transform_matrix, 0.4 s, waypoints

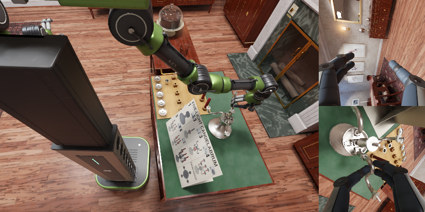R 165 -761 1008, 20 49 -85, 25 81 53, 5, tips 0 -11 144, 12 10 146, -12 11 146. L 501 325 1233, 95 24 -18, -17 -4 -98, 80, tips 0 49 146, 12 -48 147, -12 -48 147. Base. Camera -368 -304 1817, 53 -1 -85, 2 -100 2
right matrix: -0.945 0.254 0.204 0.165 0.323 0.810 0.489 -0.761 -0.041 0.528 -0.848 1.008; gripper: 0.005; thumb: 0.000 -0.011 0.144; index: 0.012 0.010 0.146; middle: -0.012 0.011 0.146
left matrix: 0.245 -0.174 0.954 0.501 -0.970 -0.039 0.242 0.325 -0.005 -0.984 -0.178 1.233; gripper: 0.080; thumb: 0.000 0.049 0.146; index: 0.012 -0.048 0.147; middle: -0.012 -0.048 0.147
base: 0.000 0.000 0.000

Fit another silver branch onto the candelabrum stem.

right matrix: -0.944 0.247 0.217 0.162 0.325 0.805 0.496 -0.760 -0.052 0.539 -0.841 1.005; gripper: 0.000; thumb: 0.000 0.006 0.135; index: 0.012 -0.006 0.138; middle: -0.012 -0.006 0.139
left matrix: 0.245 -0.174 0.954 0.502 -0.970 -0.041 0.241 0.326 -0.003 -0.984 -0.179 1.232; index: 0.012 -0.048 0.146; middle: -0.012 -0.048 0.146
